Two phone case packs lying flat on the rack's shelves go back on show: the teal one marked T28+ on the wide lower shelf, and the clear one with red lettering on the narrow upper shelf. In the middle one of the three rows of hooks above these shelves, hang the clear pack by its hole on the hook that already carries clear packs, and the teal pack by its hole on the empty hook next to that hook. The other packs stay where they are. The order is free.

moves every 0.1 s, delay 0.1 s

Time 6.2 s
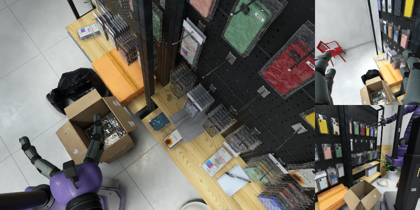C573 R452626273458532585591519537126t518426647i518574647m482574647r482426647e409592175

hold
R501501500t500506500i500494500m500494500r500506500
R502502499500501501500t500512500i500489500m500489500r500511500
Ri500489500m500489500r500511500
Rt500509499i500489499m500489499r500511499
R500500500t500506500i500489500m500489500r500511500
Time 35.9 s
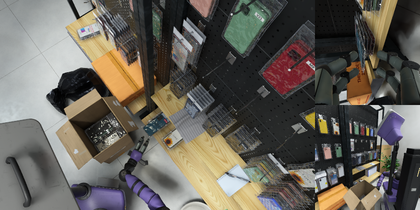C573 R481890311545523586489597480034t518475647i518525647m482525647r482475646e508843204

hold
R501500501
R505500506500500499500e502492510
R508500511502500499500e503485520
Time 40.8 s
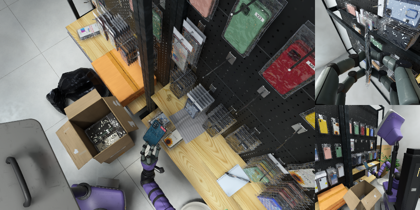C573 R493796292509430571559561553004t518491646i518511645m482510646r482490645e516783192

R513450508503501497500
R513449508503502497500
R513449508504502498500e487468497
R512449507503502498500
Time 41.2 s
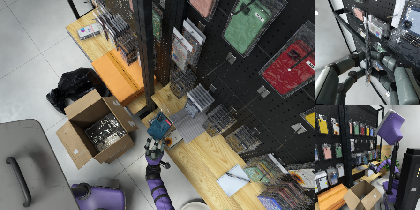C573 R500770296507425566563554555004t518491646i518511645m482510646r482490645e512768189

R512449508503502498500
R512449507503502498500
R512449506502502498500
R511448506502502499500
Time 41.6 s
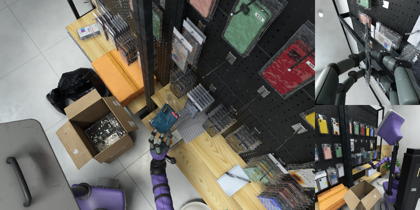C573 R506747300506422562566550556004t518491646i518511645m482510646r482490646e505756188

R510448506502502499500e484476500
R510449506502503499500e483477501
R511450506e485481502
R515458509501502500500e491488505
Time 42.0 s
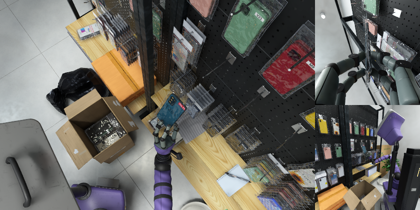C573 R510727302506420560569547555004t518491646i518511645m482510646r482490646e498745188

R519467513e497496511
R518480513501501500500e501501512
R513489510
R507497506
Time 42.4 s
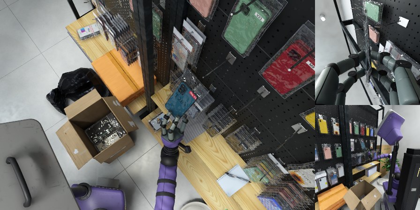C573 R518709307506419559571545555004t518491646i518511645m482510646r482490646e496742191

R502499502
hold
hold
R503500502
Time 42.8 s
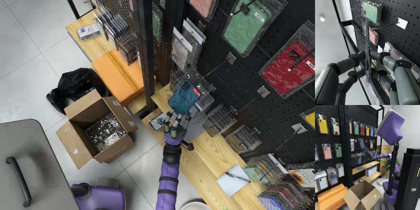C573 R520708309507419558571545554004t518491646i518511645m482510646r482490646e497743193

R506501504
R507501505
R506501504
R504502503t500526485m500459470
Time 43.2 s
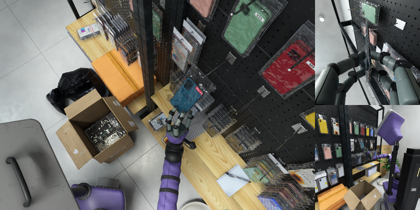C573 R522708310507419558571545554004t518491646i518511645m482510646r482490646e498744194

R503503503
R502503502
R501503502
R501502502
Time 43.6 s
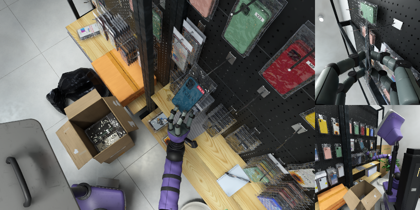C573 R524710311507419558571545554004t519491646i518511645m482510646r482490646e499746196

R502502502
R503502502
R504502503
R503502502
